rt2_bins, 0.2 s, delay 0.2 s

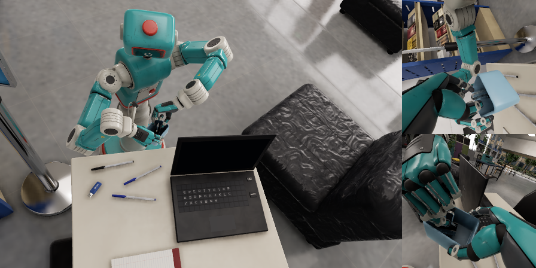R 330 -139 185, -21 54 -82, 93 37 1, 51, tips 10 1 82, 15 63 83, 4 62 82, -7 28 38, -14 27 34. L 317 -110 204, 36 -51 -78, 77 63 -5, 9, tips 10 -18 82, 10 -44 83, 4 -29 46, -6 -27 41, -14 -27 38. Camera 678 -427 994, -28 45 -85, 60 77 21

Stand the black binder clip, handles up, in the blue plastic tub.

0 128 128 128 128 128 128 109 128 128 128 128 128 128 128 128 128 128 128 128 128 128 128 124 133 138 128 128 128 213 128 128 128 128 128 128 128 128 128 128 128 128 128 128 128
